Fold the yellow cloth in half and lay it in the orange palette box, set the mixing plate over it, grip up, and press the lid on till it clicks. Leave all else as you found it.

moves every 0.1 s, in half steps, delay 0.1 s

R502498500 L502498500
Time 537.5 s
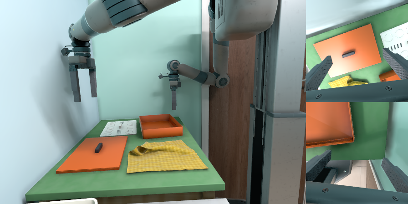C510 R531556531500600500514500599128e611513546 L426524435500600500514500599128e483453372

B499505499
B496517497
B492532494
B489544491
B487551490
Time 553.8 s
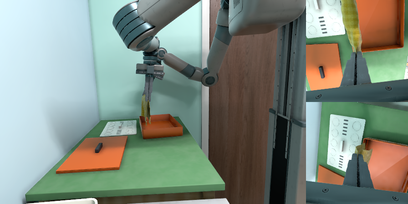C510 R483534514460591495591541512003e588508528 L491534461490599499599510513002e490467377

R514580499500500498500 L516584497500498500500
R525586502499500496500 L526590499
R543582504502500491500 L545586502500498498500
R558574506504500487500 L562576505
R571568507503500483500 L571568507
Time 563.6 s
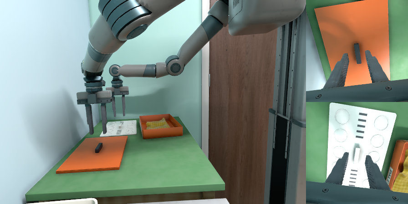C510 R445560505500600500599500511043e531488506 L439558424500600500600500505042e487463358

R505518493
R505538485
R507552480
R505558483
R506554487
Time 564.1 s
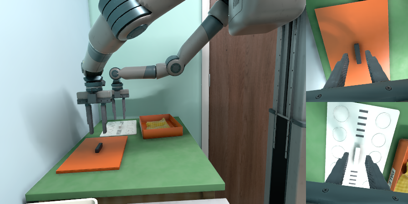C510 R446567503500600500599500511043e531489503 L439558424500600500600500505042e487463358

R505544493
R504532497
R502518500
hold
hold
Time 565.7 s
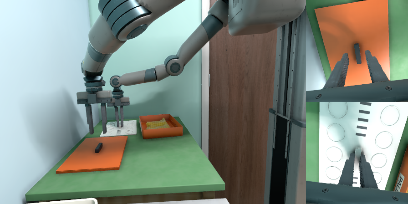C510 R446575502500600500599500511013e529488501 L439558424500600500600500505042e487463358

R502434500
R510408498
R539406493500500502500
R576424484
R610456480502498502500
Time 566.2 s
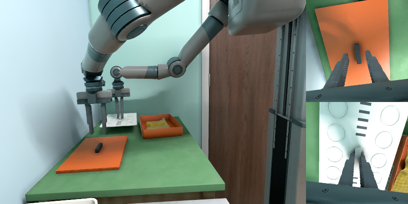C510 R451560501499600500599501511013e537494506 L439558424500600500600500505042e487463358

R629480474502498502500
R639498472502498502500
R641504472500498502500e621558516
R639506472500498502500e619548519
R637506473502496502500
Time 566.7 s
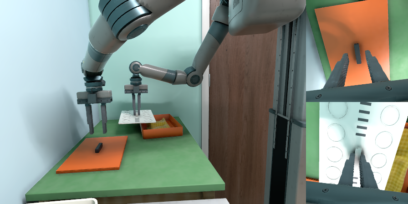C510 R478558495496600502599504512013e563508510 L439558424500600500600500505042e487463358

R631508472
R619508474
R592506481500500500500
R565504486
R535502491
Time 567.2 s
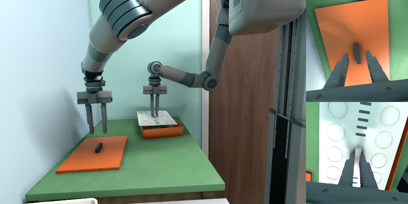C510 R501559490495600502599505514013e583513511 L439558424500600500600500505042e487463358

hold
R506500499
hold
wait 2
R502504500
R502512502 L502498500
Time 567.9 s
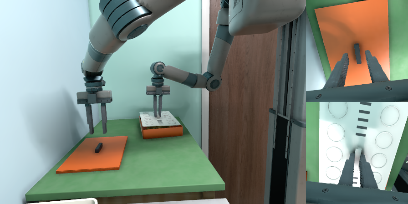C510 R502560490495600502599504514013e585514511 L439558424500600500600500505042e487463358

R506516499
R509516496
R507516495498500500500
R506520497
R504524497497500496500
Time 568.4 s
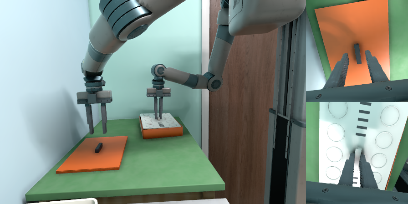C510 R503564490495600502599504514013e587514511 L439558424500600500600500505042e487463358

R502526500497500494500
R500526500497500492500
R500524500497500494500
hold
R502506500500500498500
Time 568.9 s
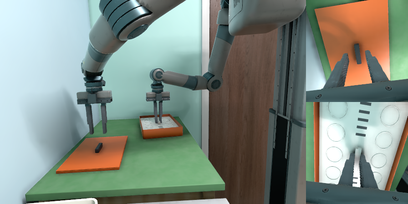C510 R503570490500600500599500514013e586514510 L439558424500600500600500505042e487463358

hold
hold
hold
R502500500500500500534
R502496500
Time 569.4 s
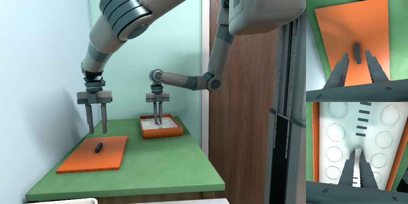C510 R503570490500600500599500514018e585514510 L439558424500600500600500505042e487463358

R502486500e489496508
R500472500
R491450506
R478434514500500502500
R449438534499500506500
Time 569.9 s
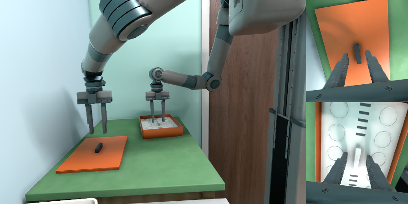C510 R502565490500600500599500514047e583513512 L439558424500600500600500505042e487463358

R424452551498500511510
R404468563498500513500
R397474568498500513500
R395476568498500513500
R395476570499500514500e430462529
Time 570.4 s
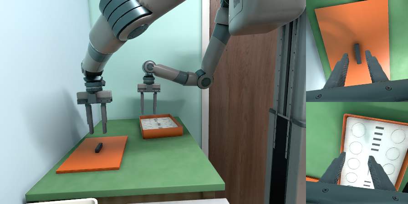C510 R485556502493600498599507514057e570508517 L439558424500600500600500505042e487463358

R395476568499500514500e432460529
R395474568499500516507e432460527
R395474568499500514500e429458521
R397474568499500514500e430456517
R402476563501500514500e432456515
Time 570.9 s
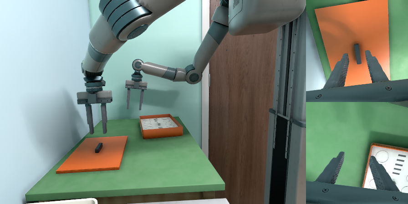C510 R462552517483599497598517514064e556500522 L439558424500600500600500505042e487463358

R413478557501500514500e439458511
R435484543
R456488528499500508500 L504496497
R478492514
hold
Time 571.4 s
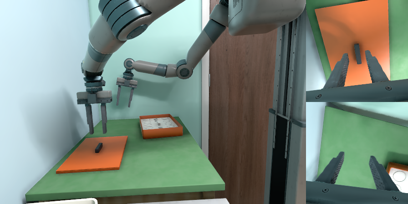C510 R446549527476597496596524514064e547493524 L439558424500600500600500505042e487463358

hold
hold
hold
L503506495
L504518491
L505538485
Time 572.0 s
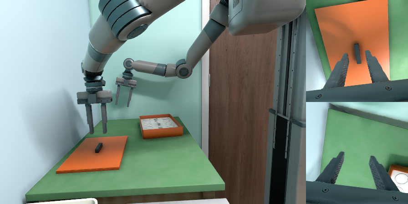C510 R446549527475597496596525514064e547493524 L439559424500600500600500505042e487464358

L504552479
L503558481
L503556485
L502546491500500500500
L503536495
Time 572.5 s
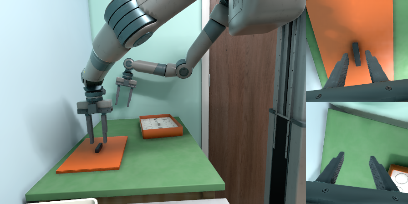C510 R446548527476597496596525514064e547493524 L440570420500600500600500505042e490469360

hold
hold
L502500498
L504500497500500500478
hold
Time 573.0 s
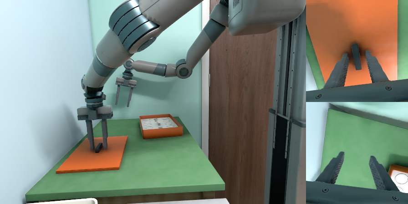C510 R446549527475597496596525514064e547493524 L440574420500600500600500505042e491470361

hold
hold
L502496500500500500480
hold
hold
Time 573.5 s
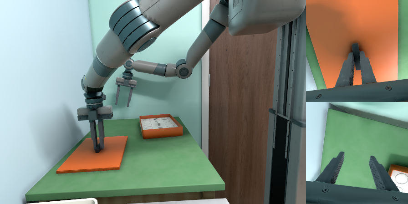C510 R446549527476597496596525514064e547493524 L440574420500600500600500505015e491471362

hold
L502494498
L502484498
L502466498
L502436500
L507410507e478460469
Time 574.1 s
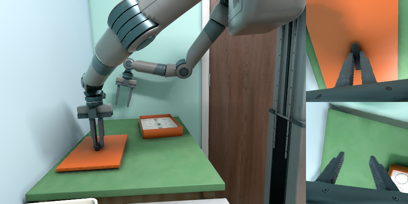C510 R446549527476597496596525514064e547493524 L440569420500600500600500505015e490469359

R502496498 L530412531502498500500e480464481
L557430557e487478505
L580460583500496498500e498498531
L591482595e504512552
L596494602500496500500e510520563
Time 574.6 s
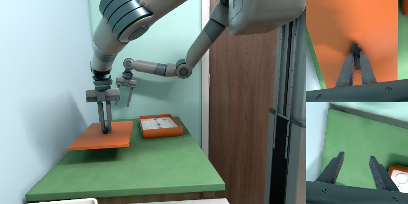C510 R446548527476597496596525514064e547493524 L451557432500600500600500507015e487465359

L596500602500496500500e515522568
L598500602e518522574
L596500602502496500500e519522580
L596498602502496500500e522520583
L596500600e524520587
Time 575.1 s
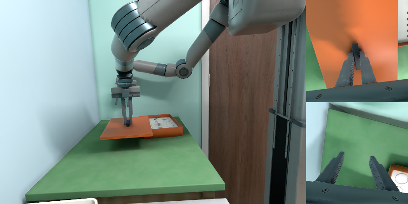C510 R445548527475597496596525514064e547493524 L471557454500600500599500510015e491469374

L596500600500496500500
L596500600500496500500
L596500600500496500500
L596500600502496500500
L588502593
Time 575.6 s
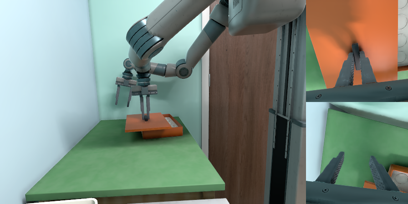C510 R446548527476597496596525514064e547493524 L491558476500600500599500513015e498473393

L578502583
L561504564
L543502543
L524500522
hold
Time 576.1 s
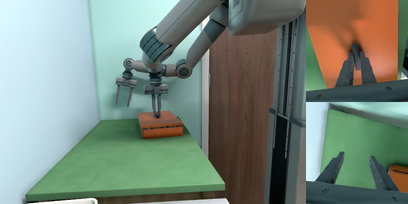C510 R446548527475597496596525514064e547493524 L503559490500600500599500514015e506475406

hold
hold
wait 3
L501498496
hold
hold
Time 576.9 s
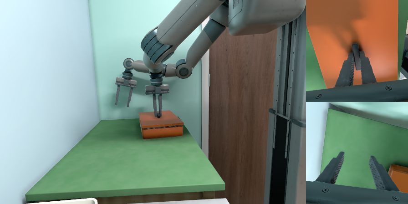C510 R446548527475597496596525514064e547493524 L503559490500600500599499514015e506475406

L502496498
hold
L502496498
L502498498
L501504496498500500500
L501512496
L503516495e506500509
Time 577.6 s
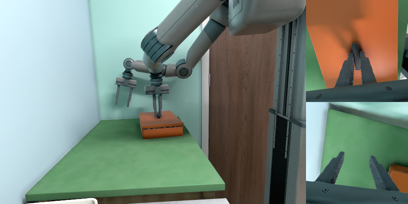C510 R446548527476597496596525514064e547493524 L503560490501600500599500514015e506476406

L504516497e505500507
L502514498
R502498498 L502516498
L502518498
L502520498
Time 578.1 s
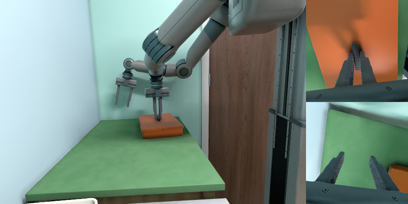C510 R446548527475597496596525514064e547493524 L503563490500600500599500514015e507476407

L502526498
L501530496
L501532496
hold
hold
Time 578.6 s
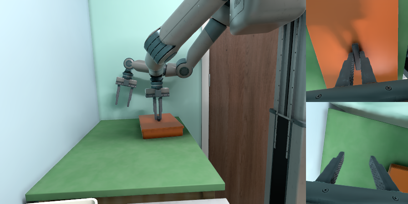C510 R446548527475597496596525514064e546493524 L503564490500600499599500514015e508476408

hold
L502516498
L502504498
L502496498
L502490498
L502486498
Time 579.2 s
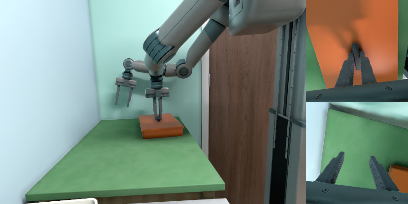C510 R445549528476597496596525514064e547493524 L503564490500600499599500514015e507477407

L502482498
hold
hold
hold
hold
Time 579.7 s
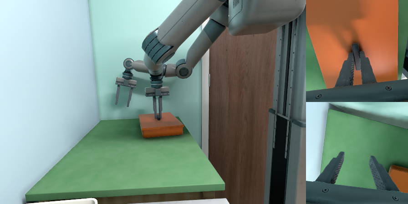C510 R446548527476597496596525514064e547493524 L503562490500600499599500514015e507476407

L502502498
L504508497
L504508497
L502506498500500502529
L502498498
L502494498500500500529
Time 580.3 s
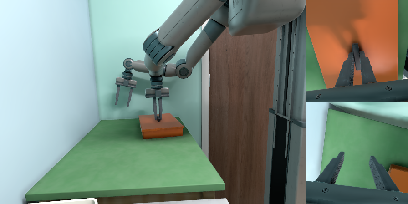C510 R445548527475597496596525514064e547493524 L503564490500600499599500514038e508477407

L502484498500500502500
L501468496500500502521
L504438487499500506500e471476485
L505410475499500508527e459466475
L507394460498500509500
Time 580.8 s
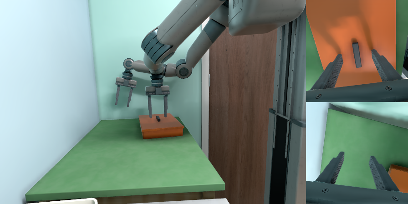C510 R445549527476597496596525514064e547493524 L503557489498600499599502514088e504473404

L508394454499500508500
L507414458
L506440468499500504500
L503466481
hold
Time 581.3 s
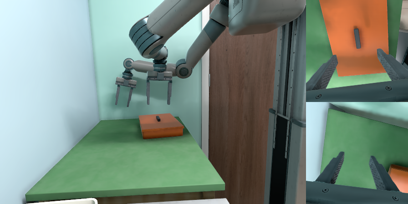C510 R445548527475597496596525514064e547493524 L504539481492600499599508514100e497468398

hold
hold
hold
hold
hold
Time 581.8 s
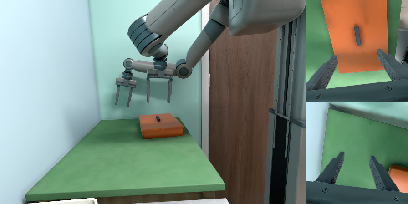C510 R445549527475597496596525514064e547493524 L504538481492600499599508514100e496468398

hold
hold
hold
hold
hold
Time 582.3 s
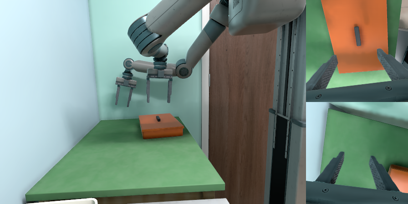C510 R445549527475597496596525514064e547493524 L504538481492600499599508514100e497468398

done
